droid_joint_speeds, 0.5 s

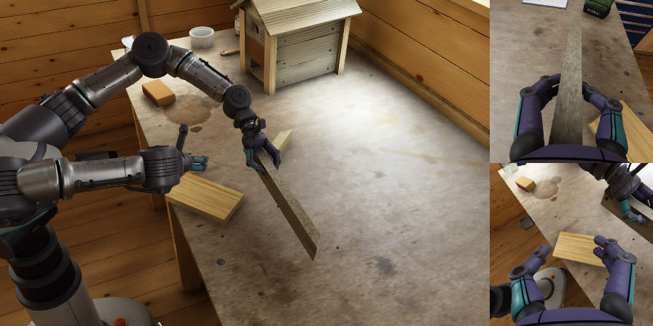R joints 125 -8 50 60 19 -54 16, 343 162 175, -20 79 -58, 98 18 -9, 50, tips 0 -31 96, 8 30 97, -8 30 97. L joints 130 53 25 79 12 -31 3, 474 270 102, 66 -57 -49, -65 -76 0, 15, tips 0 13 94, 8 -14 96, -8 -14 96. Torso joints 202. Camera 710 -410 735, -30 70 -65, 92 38 -1

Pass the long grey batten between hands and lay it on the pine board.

[-0.01, 0.00, 0.00, 0.00, 0.01, 0.02, 0.01, 0.40, 0.000, 0.000, 0.000, 0.000, 0.000, 0.000, 0.000, 0.000, 0.000, 0.10, 0.23, 0.01, 0.04, -0.18, -0.70, -0.28, 0.99, 0.000, 0.001, 0.003, 0.000, 0.002, 0.000, 0.000, 0.002, -0.002, 0.000]
